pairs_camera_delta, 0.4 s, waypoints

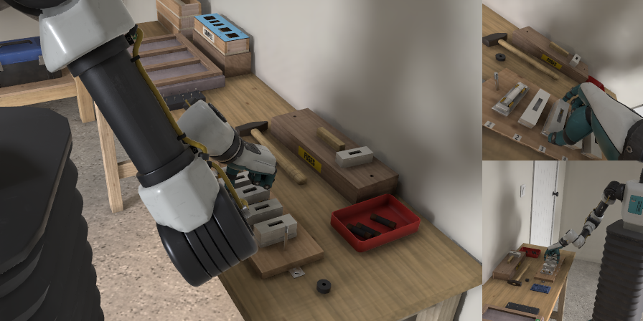R 20 56 1083, -2 76 64, 90 -26 34, 49, tips 15 1 125, 16 86 126, 6 45 63, -10 43 56, -22 41 51. Base. Camera 1504, 1 -83 -55

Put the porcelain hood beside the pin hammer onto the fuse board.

position x=+0 y=+3 z=+4 rotation rx=-4.3 ry=-0.1 rz=+0.1 grip=-15 thumb thumb_x=+1 thumb_y=+19 thumb_z=+0 index index_x=+1 index_y=-18 index_z=-1 middle middle_x=+0 middle_y=+0 middle_z=+0 ring ring_x=+0 ring_y=+0 ring_z=+0 little little_x=+0 little_y=+0 little_z=+0 | base forward=+0 left=+0 turn_left=+0.0
